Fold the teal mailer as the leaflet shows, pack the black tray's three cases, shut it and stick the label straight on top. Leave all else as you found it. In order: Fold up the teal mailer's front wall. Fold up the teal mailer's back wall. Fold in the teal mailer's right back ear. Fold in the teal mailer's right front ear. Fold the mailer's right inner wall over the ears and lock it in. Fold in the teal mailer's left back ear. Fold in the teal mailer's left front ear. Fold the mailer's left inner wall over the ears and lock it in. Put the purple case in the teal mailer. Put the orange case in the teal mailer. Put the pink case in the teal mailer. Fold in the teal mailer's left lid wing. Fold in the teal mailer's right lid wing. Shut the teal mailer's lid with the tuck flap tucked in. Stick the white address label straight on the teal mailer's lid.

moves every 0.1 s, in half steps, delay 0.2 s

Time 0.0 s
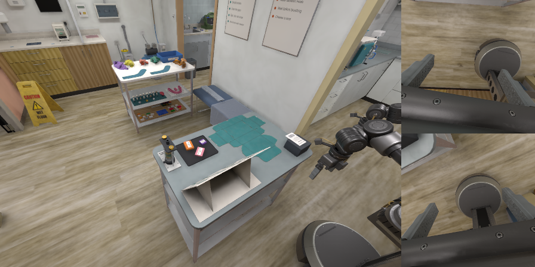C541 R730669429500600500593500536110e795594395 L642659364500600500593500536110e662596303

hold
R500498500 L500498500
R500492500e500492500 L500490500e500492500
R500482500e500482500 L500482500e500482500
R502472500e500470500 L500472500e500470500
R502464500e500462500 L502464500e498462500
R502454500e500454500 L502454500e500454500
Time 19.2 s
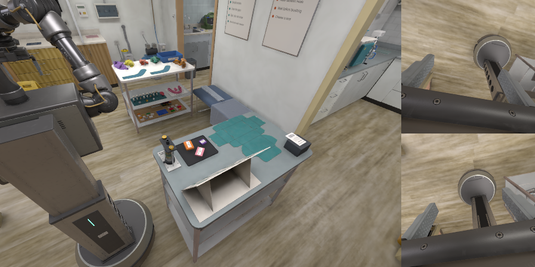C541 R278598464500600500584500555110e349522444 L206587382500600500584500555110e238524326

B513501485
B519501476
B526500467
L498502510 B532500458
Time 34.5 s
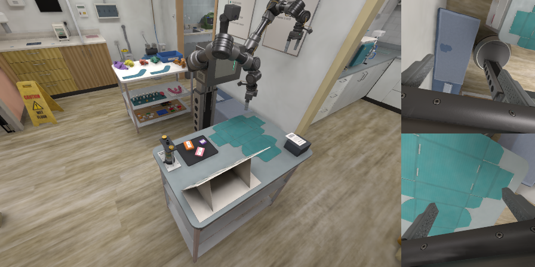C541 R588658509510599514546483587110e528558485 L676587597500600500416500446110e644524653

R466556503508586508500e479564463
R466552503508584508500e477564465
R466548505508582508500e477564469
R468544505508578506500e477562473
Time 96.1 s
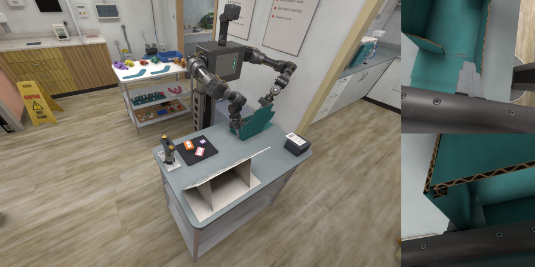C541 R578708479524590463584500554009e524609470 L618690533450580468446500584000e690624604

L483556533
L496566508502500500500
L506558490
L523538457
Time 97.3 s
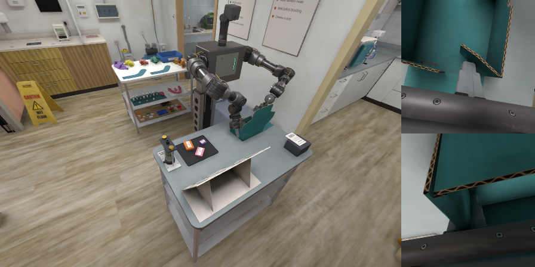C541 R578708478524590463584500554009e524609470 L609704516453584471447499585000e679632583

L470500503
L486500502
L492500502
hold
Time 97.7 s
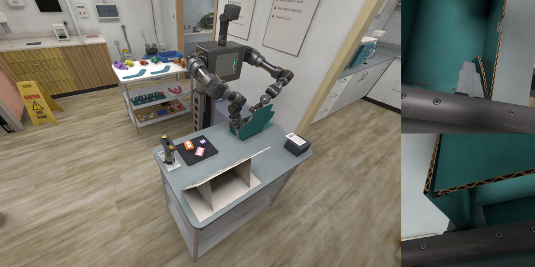C541 R578708478525590463584500555009e523609470 L602704515454584471446500584000e676634579

L502500504
L523496515
L549492530
L572488546
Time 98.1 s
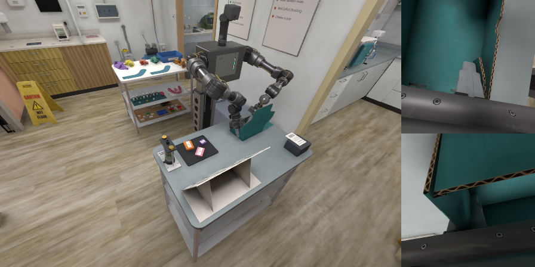C541 R578708478525590463584499555009e523609470 L602704516454584471446500584000e677634580

L584490551500500500540e549474578
L594492549500500500540
L603494543500500500540
L613496534500500500540
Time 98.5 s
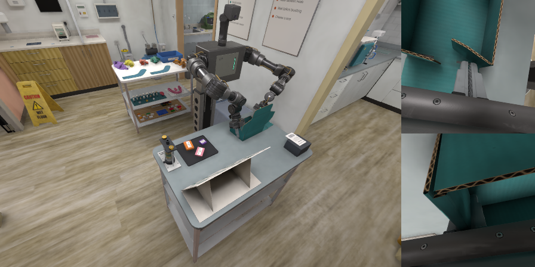C541 R578708479525590463584500555009e523609470 L617702525454584471446500584018e685629594

L619496528
L619498522
L609498518
L583504517
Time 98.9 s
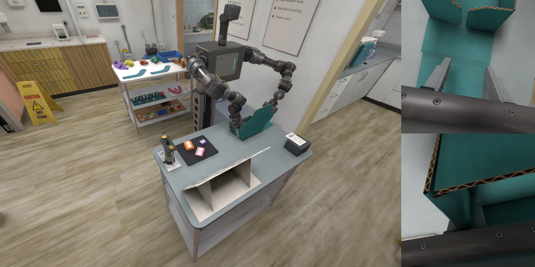C541 R578708479525590463584500554009e524609470 L637701531454584470446500584058e689626605

L553512518e507488520
L527526519
L513534518
L504526512
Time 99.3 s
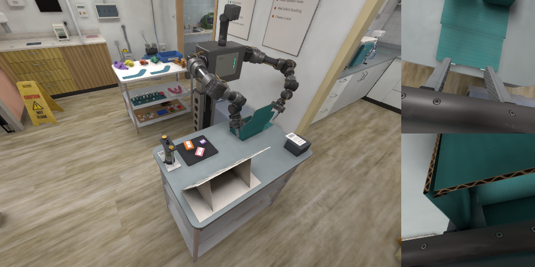C541 R578708479524590463584500554009e524609470 L651703534454584471446500584058e692623612

L502512504
hold
hold
hold
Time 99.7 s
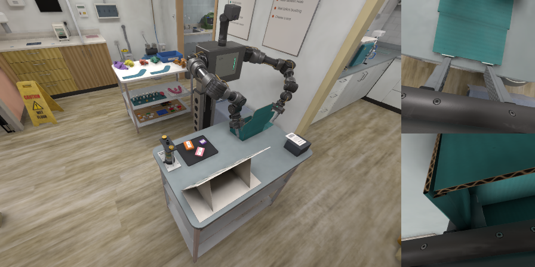C541 R578708479525590463584500554009e524609470 L652707536454584471446500584058e692625614

hold
R500502498500500496500 L498504500502500498500
R500500498502500492500 L498508500
R500500498504500490500 L496510500502500498500
R500500498504500490500 L494510500
R500502498504500492500 L492506498502500498500
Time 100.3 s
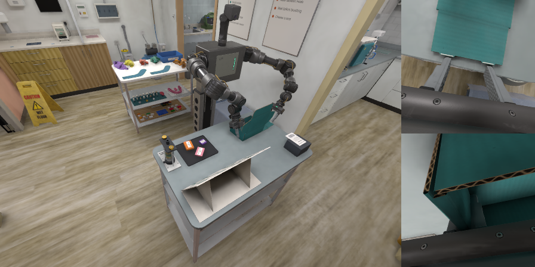C541 R578708479527589464584497554009e521609469 L652708536454584471446500584058e691625613

L492504494
L486500488
L477496485
L473486485496504496500
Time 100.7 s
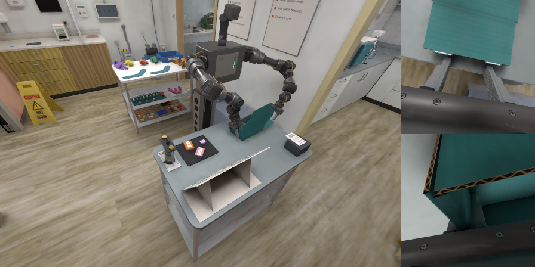C541 R578708478530589467584492554009e517610468 L651709536455585472446499584058e691626611

L477474485494510492500
L473458483490520486500
R508500504498500496500 L471448483487528480500
R508500504498500498500 L469444481485532476500
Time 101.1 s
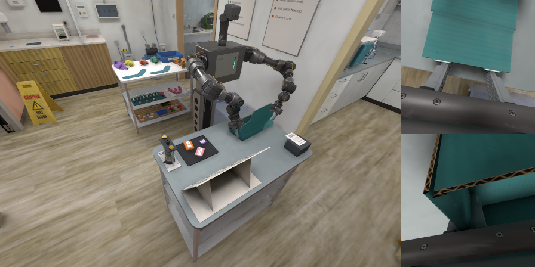C541 R577708478528590466584494554009e517610468 L648707534457586472448502585058e691625610

R508500502496500500500 L469446481485534476500
R506500500496502500500 L471452481485534476500
R506500500496502502500 L473456481485532474500
R504502500496502502500 L473460479485532474500
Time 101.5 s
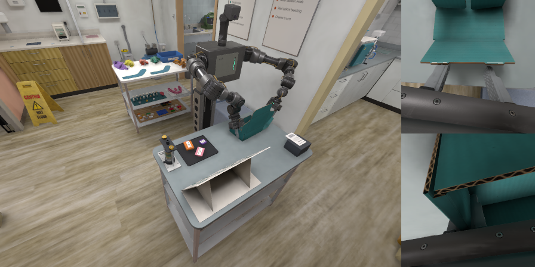C541 R577708478527590465583497555009e520609469 L643697530464589471465516592058e691619605

R502502500496502502500 L471466477485532474500
L467470475485532472500
L465474475487530472500e480468443
L465478473487530472500
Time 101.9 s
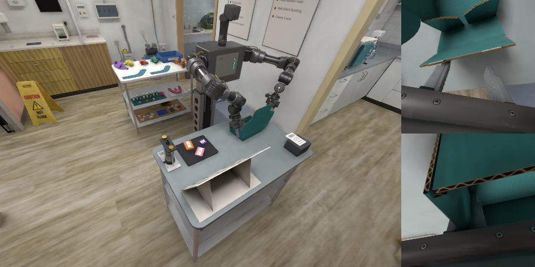C541 R578708479525590463583500556009e523609470 L637689526474591468492531595058e689613596

L465484473489530472500
L463490471489530470500
L463496471491530470500
L463500471491528470500
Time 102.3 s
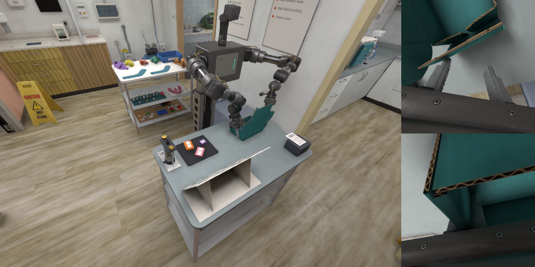C541 R578708479525590463583500555009e523609470 L631685521485592465517537591058e684608584

L463502469493528468500
L465504471495528468500
L469504473497528468500
L473506477497528468500e442474434
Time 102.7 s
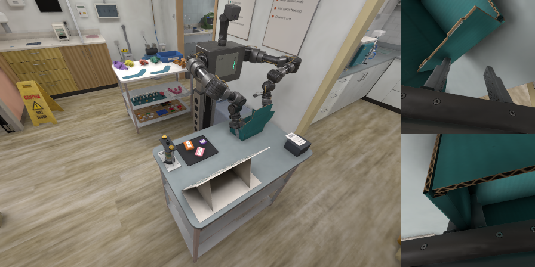C541 R578708479525590463583500555009e523609470 L624684515497592462541536584058e675605570

L477508479497528468500e438462436
L481512481499528468500e436464440
L483516483501528468500e434470444
L487520484505528468500e432472448
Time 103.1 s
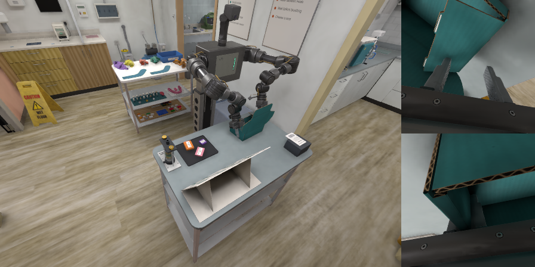C541 R578708479525590463583499555009e523609470 L620686511508591460560528575057e667601561

L492520486507528470500e432478452
L496522488509526472500
L500522490509524474500
L504532494507516484500
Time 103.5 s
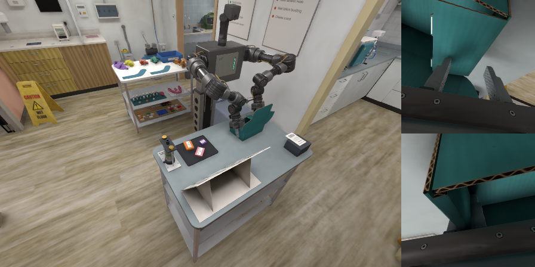C541 R578708479524590464583500555009e523609470 L617689508521589459578510561057e652596549

L508542498502508492500
L514548498
L518546497496500498480
L520540495494498496500
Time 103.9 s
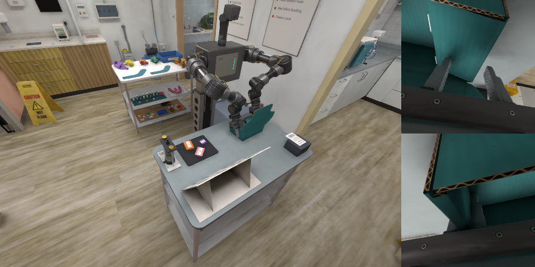C541 R577708478524590464584499554009e523609470 L618695507526588460585499553057e649601547

L520538497
L512534500502498500500
L504532504510500506500
L494526508518500513500
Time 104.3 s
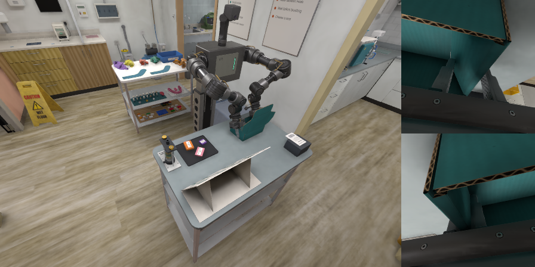C541 R578708478524590463584499554009e524609470 L620702506527586458584500554038e650606547

L490520510523500515462
L494512510518500511500
L500512512
L502512510
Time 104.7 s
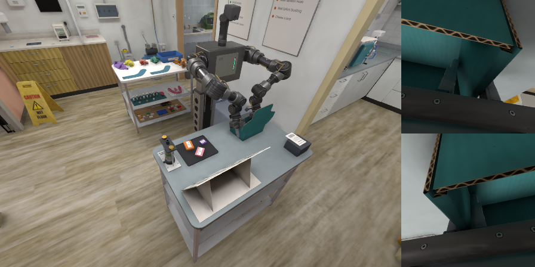C541 R578708479524590464584500555009e523609470 L620706507521592467584501554025e653608550

L502512508
L502512508
hold
hold
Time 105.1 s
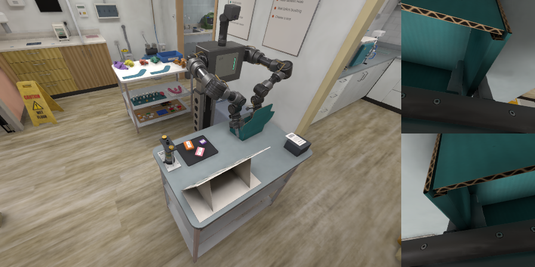C541 R578708479524590464583500555009e523609470 L621706508518593468584502554014e655608551

hold
hold
hold
L500514498492500496497
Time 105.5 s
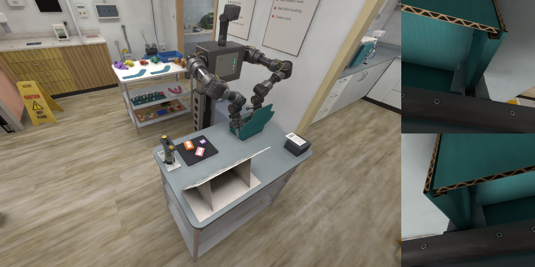C541 R578708479524590464583500555009e523609470 L621706508520593469584500554009e654608550

L504518494484500489500
L506522490477500485500
L508526490477500485506
L506530492
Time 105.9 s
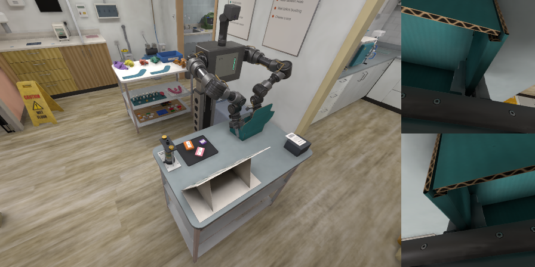C541 R577708479524590464584500555009e523609470 L621706508523591466583500555010e653608550

L506534494e488526496
L506538496e492526498
L506540496496500498510e494526498
L506540494496500498503
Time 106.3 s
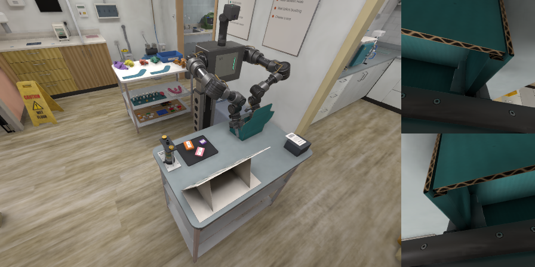C541 R577708479524590464584500555009e523609470 L622706507528587459583499555010e651610548

L508534494492500494500
hold
hold
L510530492
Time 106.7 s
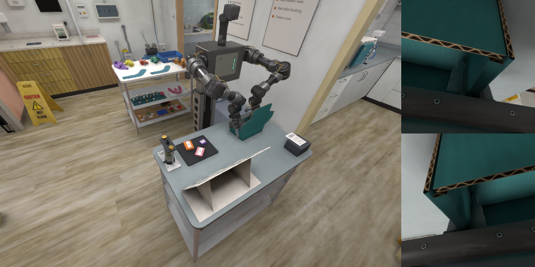C541 R577708479524590464584500555009e523609470 L621708507525589462584500555013e652609549

L510532492
hold
L510534490
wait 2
R506496494492500496521 L510520492486498490517
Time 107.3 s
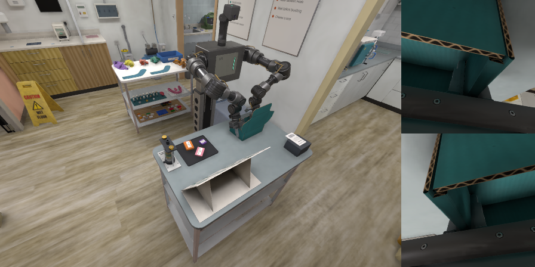C541 R577708479524590464584500555009e523609470 L621708507524589462584500554013e652610549

R506492494490500494500 L510508494
R506488492486500492500 L508496496
R502490494488500492500 L506488498
R502482498 L504478498
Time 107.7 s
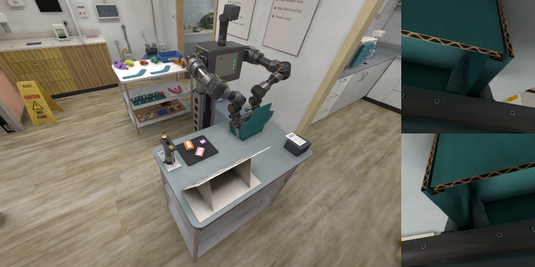C541 R578706478526588460584500555029e524609470 L622707507525589461584500555030e652609549

R498472502 L500468502494500494500
R492458510502500502500 L492456510500500500500
R485452521508500506500e502450500 L487450520508500504500
R477444535516500511500e500436502 L477442533516500511500
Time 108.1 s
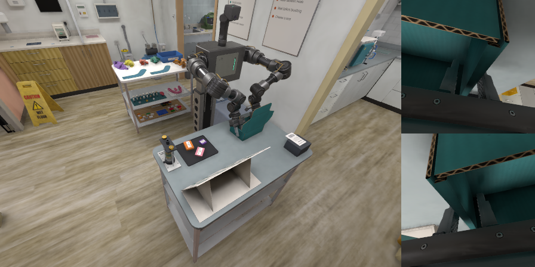C541 R578701479528586458584500555030e525605470 L621702508527587459584500555030e651605548

R470442547525500517500 L469440545523500515500
R466442553527500519500 L466442551527500517500e508434512
R470452549525500517500 L470452549525500515500e500430510
R479470533516500511500 L479470531516500509500e496444506
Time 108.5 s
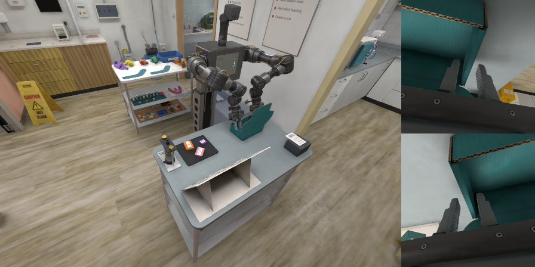C541 R573690486520593470584500555030e523593470 L617691515520593470584500555030e653595550

L490488514508500506500
hold
hold
hold
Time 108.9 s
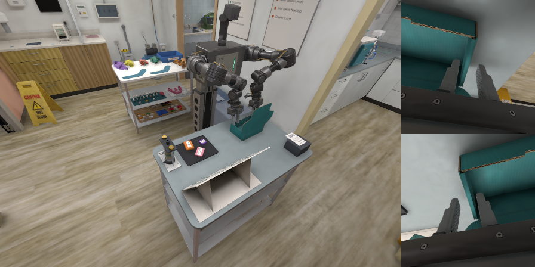C541 R570687490515596476584500555030e522589471 L614687519515596477584500555030e652588551

hold
hold
L498500500
hold
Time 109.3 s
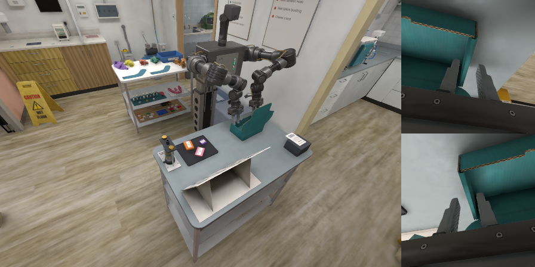C541 R570687490515596476584500555030e522589471 L614687519515596477584500555030e652588551

hold
R478492491500500500536 L504496502502492506518
R455484479 L510492506502482514500
R441486472502506500500 L514488508505474522500
R443494474504514500500 L516488507505472524500
